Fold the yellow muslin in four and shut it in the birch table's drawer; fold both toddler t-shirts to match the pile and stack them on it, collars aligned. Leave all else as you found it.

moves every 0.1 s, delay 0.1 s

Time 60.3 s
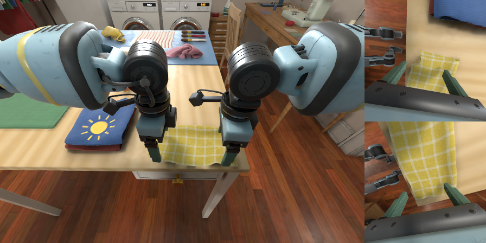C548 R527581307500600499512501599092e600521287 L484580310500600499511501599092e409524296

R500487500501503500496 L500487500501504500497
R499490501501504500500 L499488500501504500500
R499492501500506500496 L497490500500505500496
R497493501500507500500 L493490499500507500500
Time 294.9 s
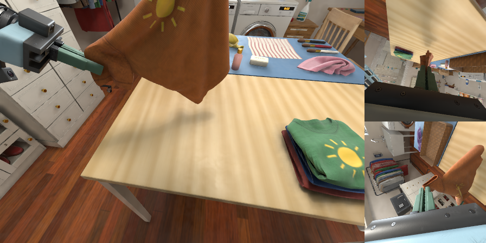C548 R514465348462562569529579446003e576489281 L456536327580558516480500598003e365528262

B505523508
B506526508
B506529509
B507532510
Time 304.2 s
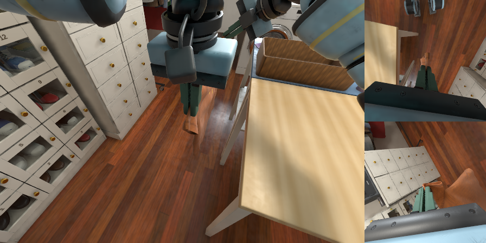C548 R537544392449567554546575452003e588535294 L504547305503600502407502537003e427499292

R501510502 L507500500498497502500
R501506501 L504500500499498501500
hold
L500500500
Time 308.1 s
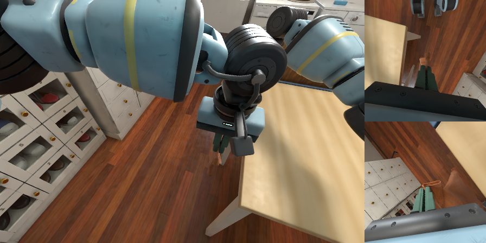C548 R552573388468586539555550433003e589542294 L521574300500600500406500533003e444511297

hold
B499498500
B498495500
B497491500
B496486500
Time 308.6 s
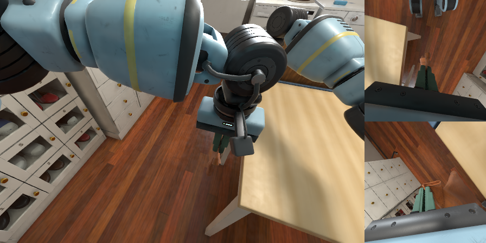C548 R552573388468586539555550433003e589542294 L521573300500600500406500533003e444511297

B495482500
B493478500
B492475500
B491472500
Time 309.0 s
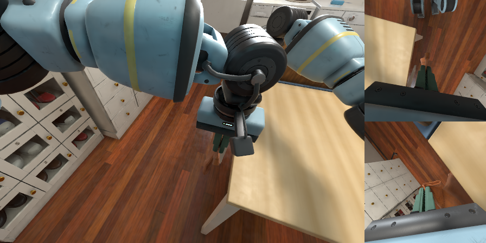C548 R552573388468586539555550433003e590542293 L521574300500600500406500533003e445511296

B491470499
B490467499
B489465500
B488464500
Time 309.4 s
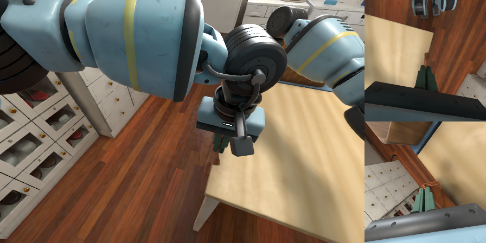C548 R552573388468586539555550433003e591542293 L521574300500600500406500533003e446511296

B488463500
B488462500
L500500500 B488462500
B488462499
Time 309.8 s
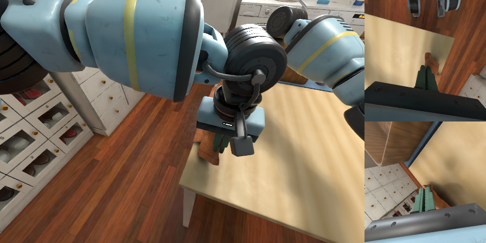C548 R552573388468586539555550433003e591542293 L521574300500600500406500533003e446511296

B489463499
B489464500
B489466500
B490469500
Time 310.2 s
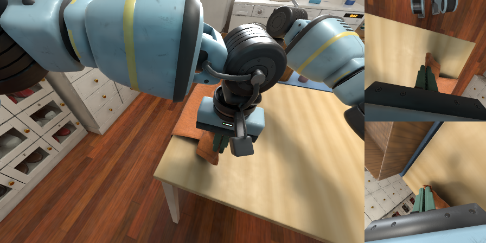C548 R552573388468586539555550433003e590542293 L520574300500600500406500533003e446511296

B491472500
B492474500
B493477500
B494481499
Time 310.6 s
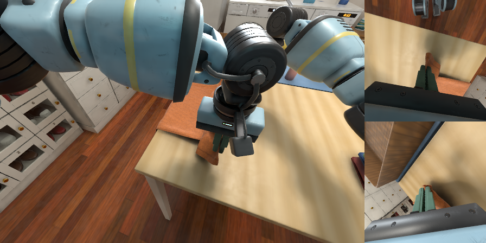C548 R552573388468586539555550433003e590542294 L521573300500600500406500533003e445511296

B495486500
B497490500
B498493500
hold
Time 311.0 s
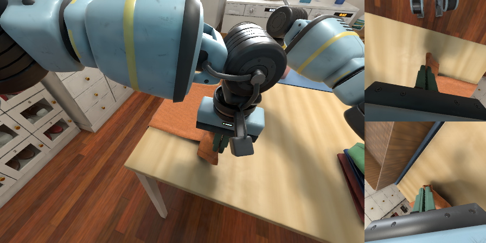C548 R552573388468586539555550433003e588542294 L520573300500600500406500533003e444511297

hold
hold
hold
hold
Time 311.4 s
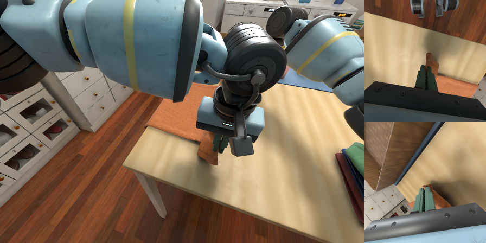C548 R552573388468586539555550433003e589542294 L521573300500600500406500533003e444511297

hold
hold
hold
hold
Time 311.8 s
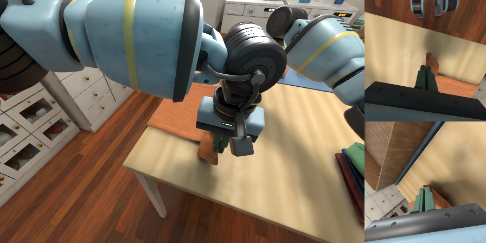C548 R552573388468586539555550433003e589542294 L521573300500600500406500533003e444511297

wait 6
B499496500
B497491500
B495484500
B493478500
B491474500
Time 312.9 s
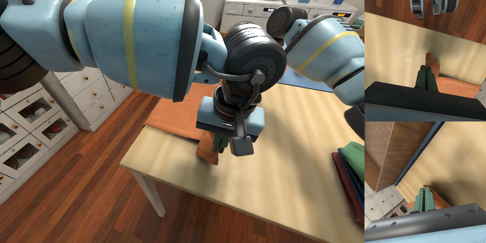C548 R552573388468586539555550433003e590542293 L521573300501600500406500533003e445511296

B490470500
B489467500
B489465500
B489464500
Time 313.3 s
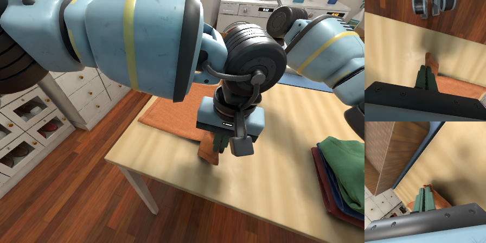C548 R552573388468586539555550433003e589542294 L521573300500600500406500533003e444511297

B489466500
B489468500
B490471500
B492476500
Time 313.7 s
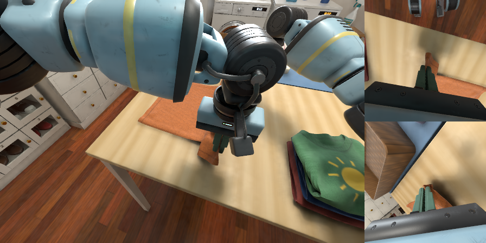C548 R552573388468586539555550433003e590542293 L521573300500600500406500533003e445511296

B494482500
B496487500
B498493500
hold
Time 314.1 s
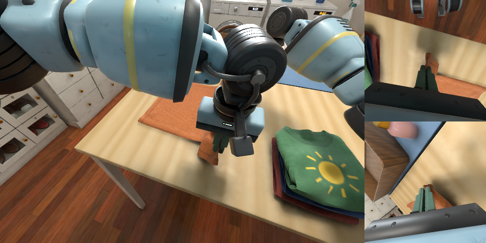C548 R552573388468586539555550433003e589542294 L520573300500600500406500533003e444511297

hold
hold
hold
hold
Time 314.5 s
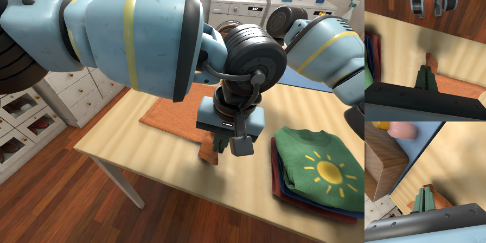C548 R552573388468586539555550433003e589542294 L521573300500600500406500533003e444511297

hold
hold
R502503500499500499500 L501503499500500501500
R504507500 L502507498501500502500
R506510500498499498500 L503510497501500503500
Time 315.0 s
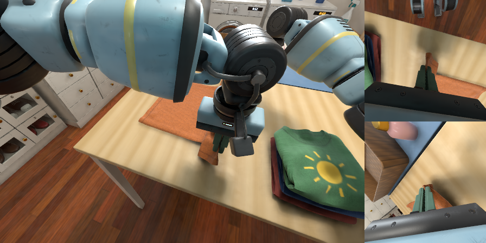C548 R552574388469587538555549433003e588542294 L521574300499600500406499533003e445511297

R508512499497499498500 L504512496501500503500
R507513499497500498500 L504513496501500503500
R507514500497500497500 L503513496501500503500
R507513500497499497500 L503512496501500503500
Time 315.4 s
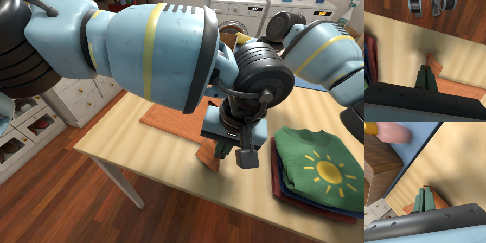C548 R555579388470589535557546432003e587543294 L522579298495600502406495534003e449512296

R506511499498499498500 L503511496501500503500
R506509499498500498500 L503509497501499503500
R505507500498500498500 L503507498501500502500
R502504500 L501504499
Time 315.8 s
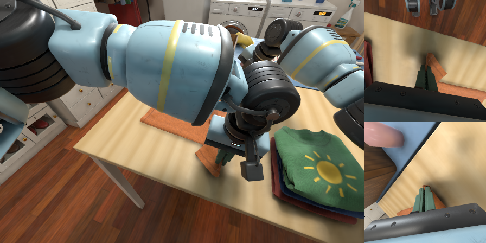C548 R558584388473591532559542431003e585543295 L523584297491600503406490533003e453514296

L500501499500500500500
hold
hold
L500500500
R500500500500500500510 L500500500500500500510
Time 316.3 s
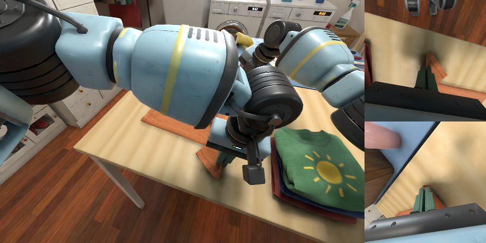C548 R558585388474591531559540430003e584543295 L524585296490599503406490533003e454514296

R500500500500500500507 L500501499500500500507
R500500501500500500512 L501502499500500500514
L502502498
L503501498
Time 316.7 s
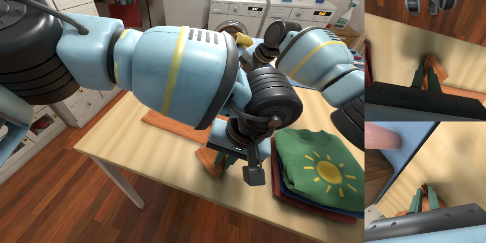C548 R558585388474591531559540430020e584543295 L524585296490599503406490533018e454515296

R501499500 L505501496
L506501495
R501499501 L504500497e505507501
L502500499e499514504
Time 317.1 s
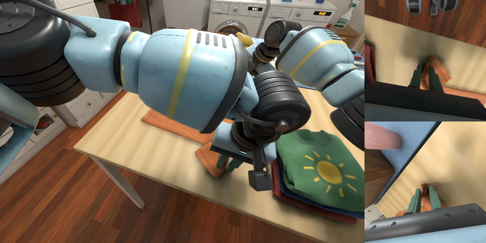C548 R559585388474591531559540430020e584543296 L526586294490599503406490533018e456516296

Le497517505
R500499500 L503500498
R501498500 L508500495
R502496500 L510499494e511504498
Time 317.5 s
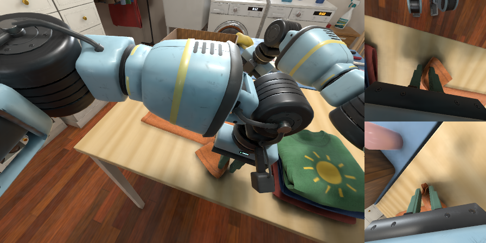C548 R559584388474591531559540430020e583543296 L528586293490599503406490533018e457521297

R501494500500500500504 L508500495500500500504e508508500
R500491500 L503496498e503505500
R499485499500500500505 L499488502500500500504e497498500
R499481497 L494478506
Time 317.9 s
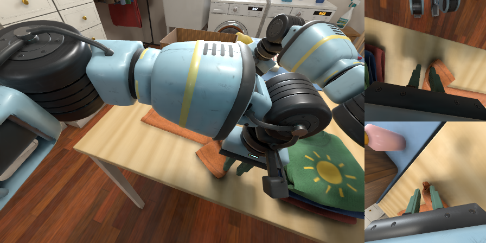C548 R559581388474591531559540430027e583541296 L530584292490599503406490533026e459522296

R499475496500500500503 L491469510500500500504
R498474496 L490466512
R497475495500500500504 L489468513500500500504
R494478495 L488474515
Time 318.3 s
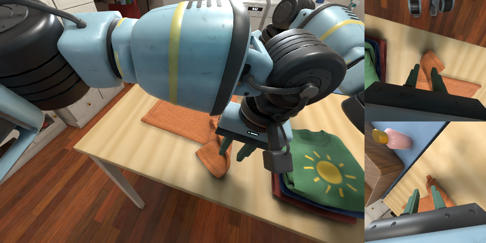C548 R558569386474591531559540430034e585536295 L525570297490599504406490533034e454515296

R491481495499500499504 L488480516499500499504
R486485494498500498500 L487484518499500498500
R482486494497500498504 L485486521499500497504
R479487494496500497500 L485487522499500496500
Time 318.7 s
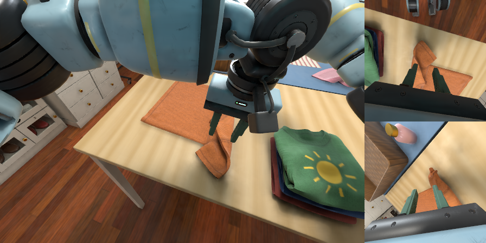C548 R552562384476593528560538429042e582532296 L520562305493600502406493533042e447513297

R478489495496500497504 L486489521499500495504
R480490496497500497500 L488491518499500496500
R485493496498500498500 L491493514499500497500
R491495498499500499500 L495496509
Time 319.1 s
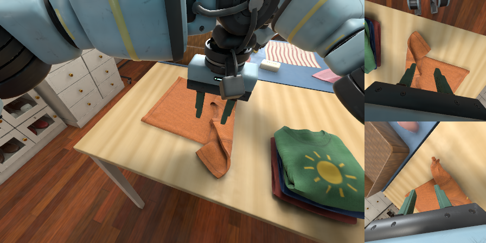C548 R544558382479595524562532428046e574528297 L515558313499600500406499534046e440513298

R496498499499500499500 L498498504
L499500501
hold
R500500500500500500503 L500500500500500500504
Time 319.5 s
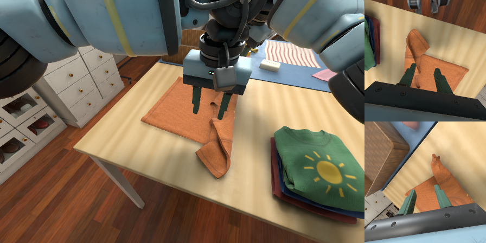C548 R543557382480595523562531428046e572527297 L514557314500600500406499533046e439513298

R499501499500498500500 L497501502500502500500
R498501496500494499500 L493502504500506500505
R496502495501492499500 L488503506500509500500
R496502494501491499504e508500500 L486503508500511500505
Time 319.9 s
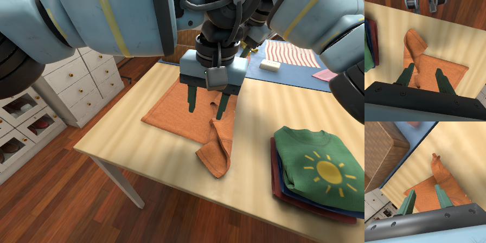C548 R542558380480595523567530432049e573528297 L511558315500600500409499541054e437514298

R496502493500490498500 L484504509500513500500
R495501492500488498503 L482505509499515500505
R494504492500487498500 L480505510499516500500
R494503492500487498500 L480505512500516500504
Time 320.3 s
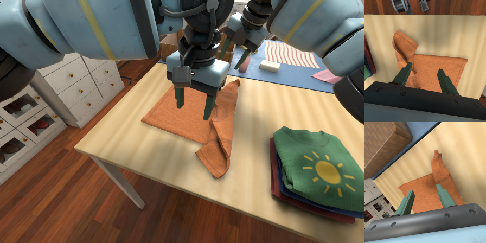C548 R540559377479596520578529445056e576529297 L503560320500600500419500559064e430517299

R494502491500487498500 L479505512500517500500
R494502490501486498505 L478505512500518500505
R493503489501485497500 L477505512500518500500
R493503489500484497503 L477506512500518500504
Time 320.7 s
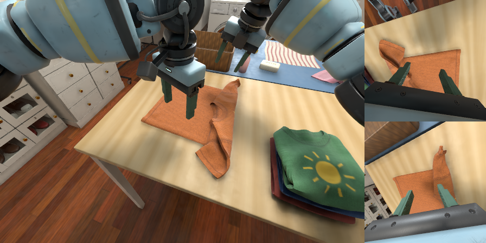C548 R537560373479596516589526463061e578531297 L494563325500600500438500578073e423520299

R493503490500484497500 L477506513500519500500
R493503489500484497500 L477506513500519500504
R493503489500483497500 L477505512500518500500
R493503489500483497505 L478505512500518500505
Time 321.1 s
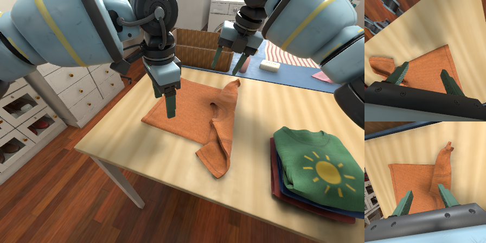C548 R534562369480597511597522487064e578532297 L484565331500600500462500592081e416523298

R492503489501483497500 L479505512500517500500
R493504488501482497500 L479505511500516500504
R493504488500482497500e503499499 L481505510500515500500
R493503488500482497505 L483505510500514500505
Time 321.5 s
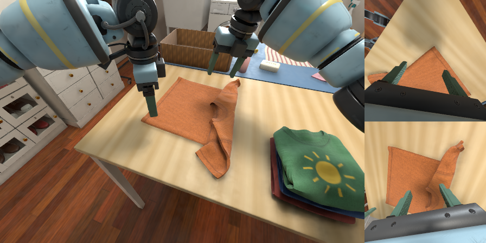C548 R531563363481598507598517513069e579532297 L475567335500600500486500599090e410526297

R493502488500482497500 L484504509500513500500
R492502488501482497500 L486502508500511500505
R492504488501482497500 L488503506500509500500e493498497
R493504488500482497505 L490503505501508500500e493498497
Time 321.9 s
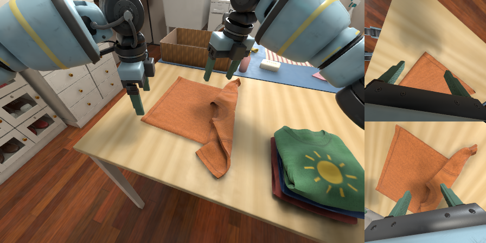C548 R528563359484599505592513536074e579532297 L470568338500600500501500600100e408527296

R493503488500483497500 L494501503501505500500
R492504488500483497500 L498501501500502500500
R493503489500483497500
R494503489500483497505
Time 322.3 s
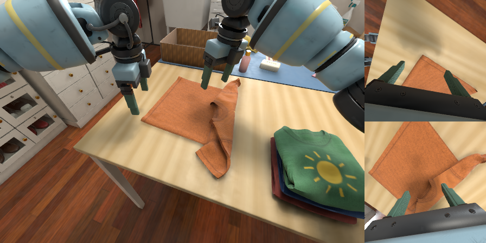C548 R525565354488599502581509559079e579533297 L468568340500600500508500600100e406526295

R494503490501484498500
R494503490501484498503
R494503490500485497500
R494502491500485497500
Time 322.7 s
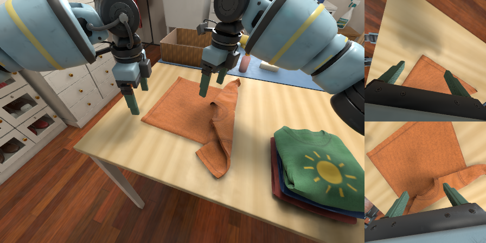C548 R522566349492600500562505578087e578534297 L468568340500600500507500600100e406526295

R494502491500486498500
R494502492501487498505e500495500
R495502492501487498500e499493501
R496502493500488498500e499496500
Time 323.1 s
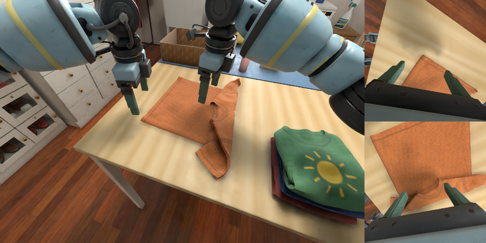C548 R519567345496600500545502590092e578533297 L468568339500600500507500600100e406526295

R496502493500489498500e499496500
R496502493500490498505e499492500
R496501494500491498500e500492499
R497501495501492499500e500495500
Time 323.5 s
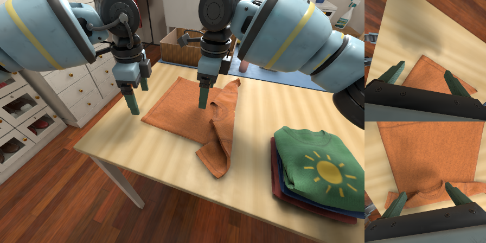C548 R518568343498600499532501595097e577531297 L468568340500600500507500600100e406526295

R497501496501493499500
R498501497500494499500
R498501497500496499500
R499501499500498500503
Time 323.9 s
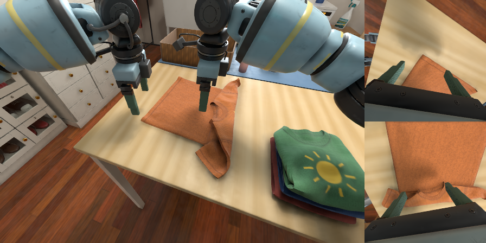C548 R516569341500600500522500598097e577530297 L468569340500600500507500600100e406526295

hold
hold
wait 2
B501501499
B504504494
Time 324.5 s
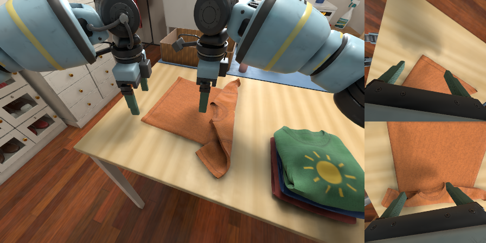C548 R516569341500600500521500598100e577530297 L468569340500600500507500600100e406526295

R500500500 B510510485
B518517475
B525523466
B530527459
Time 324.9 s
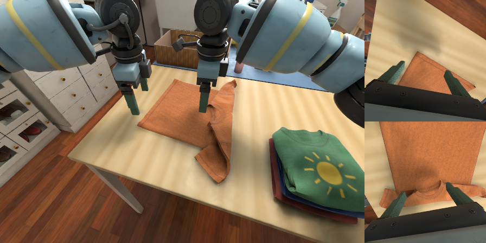C548 R516569341500600500521500598100e577530297 L468568340500600500507500600100e406526296

B534530454
B536532451
B537533450
B536532452
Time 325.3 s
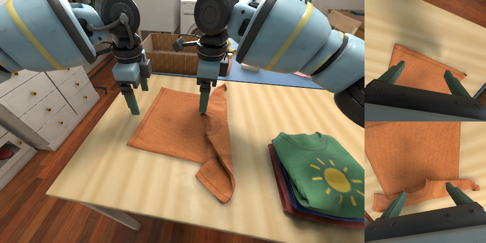C548 R516569341500600500521500598100e577530296 L468569340500600500507500600100e406526292

B533530455
B528526461
B523521468
B517515477
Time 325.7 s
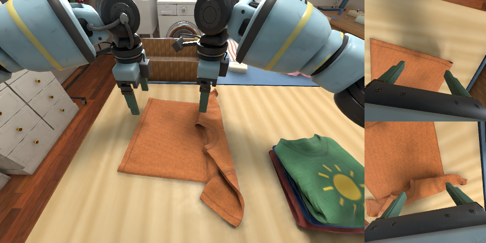C548 R516569341500600500521500598100e577530296 L468569340500600500507500600100e406526293

B510509486
hold
hold
hold
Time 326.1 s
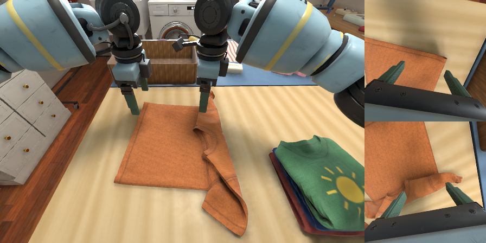C548 R516569341500600500521500598100e577530297 L468569340500600500507500600100e406526295

hold
hold
hold
hold
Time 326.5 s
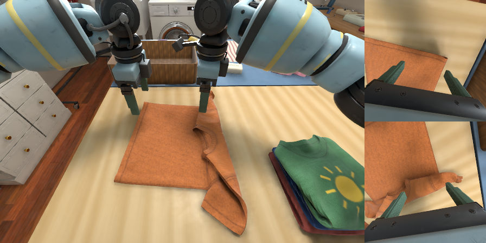C548 R516569341500600500521500598100e577530297 L468569340500600500507500600100e406526295

R500505500500500500497 L500505500
R499510500500500500496 L500510500
R499515500 L501515500
R499517500 L501516500500501500500
R499519500 L501518500
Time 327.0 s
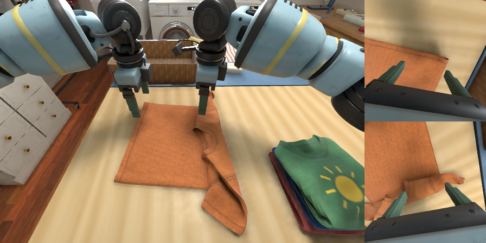C548 R516573341500600500521500598096e578534297 L468573340500600500508500600100e405529296

R499519500500500500497 L501519500
R499520499 L501520500
R499519500 L501519500500501500500
R499517500 L501517500
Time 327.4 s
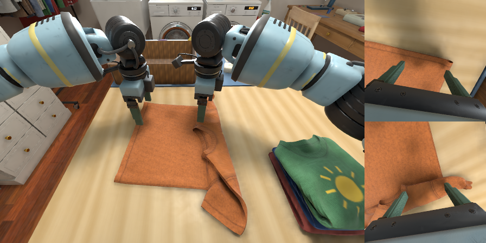C548 R515582341500600500521500598093e578538297 L468581340500600500508500600100e405533296

R499515500500500500497 L501516500
R499510500 L501513500
R499507500 L500510500
L500505500
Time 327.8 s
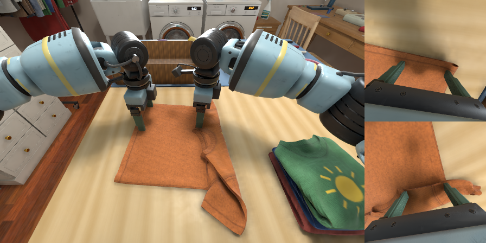C548 R515587341500600500521500598090e578541297 L469587340500600500509500600100e405536296

R500501500
R502500500 L500503500
R504500500500499500500
R507501500500498500500
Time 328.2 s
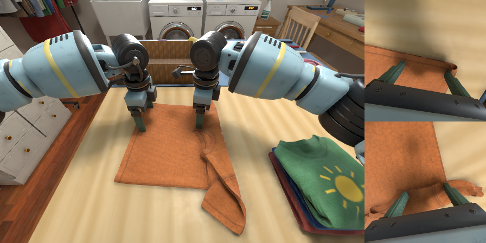C548 R515588341500600500521500598090e578541297 L469588340500600500509500600100e405536296

R510501500500497500500
R512500501500496500500e510496498
R515500501500495500500
R516500501500495500500
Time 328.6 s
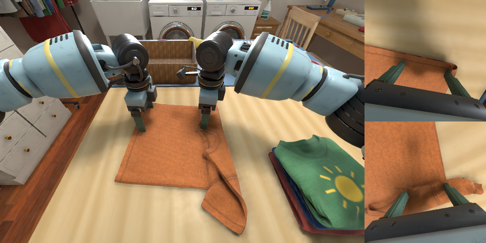C548 R519588341500600500517500599090e582541296 L469588340500600500509500600100e405536296

R518501500499494500500
R518501500500494500500
R518501501500494500500
R517501501500495499500
